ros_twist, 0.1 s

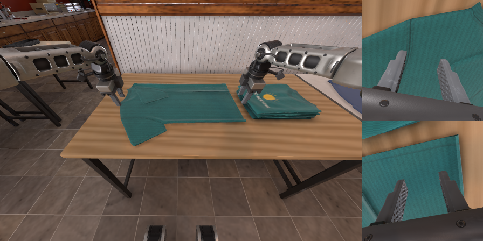R 617 -292 917, 18 0 -98, -98 0 -18, 45. L 594 282 920, 18 0 -98, 98 0 18, 45. Base. Head 0 45. Camera 121 0 1253, 71 0 -71, 0 -100 0

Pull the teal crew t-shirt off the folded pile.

right_twist: {linear: {x: -0.037, y: -0.003, z: -0.037}, angular: {x: 0.00, y: 0.14, z: 0.01}}
right_gripper: {position: 0.045}
left_twist: {linear: {x: -0.095, y: -0.061, z: -0.021}, angular: {x: 0.00, y: 0.12, z: -0.01}}
left_gripper: {position: 0.045}
cmd_vel: {linear: {x: 0.000, y: 0.000}, angular: {z: 0.00}}
head: {pan: 0.00, tilt: 0.00}
